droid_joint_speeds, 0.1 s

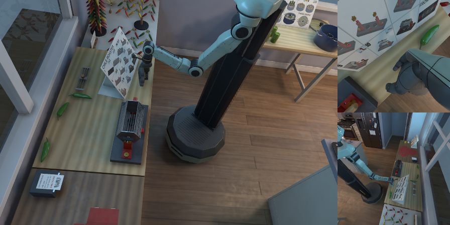R joints 58 18 92 14 -109 78, 436 -376 68, 53 54 -65, -39 -53 -75, 31, tips 19 22 149, 19 91 150, 8 52 90, -13 48 79. Torso joints 687. Base. Camera 1279 371 1352, -51 -29 -81, -66 74 15

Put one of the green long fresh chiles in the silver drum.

[-0.05, 0.20, -0.20, -0.68, -0.04, -1.25, 0.73, 0.000, 0.000, 0.000, 0.000, 0.000, 0.000, 0.000, 0.000, 0.000, 0.000, 0.000, 0.000, 0.000, 0.000, 0.000, 0.00]
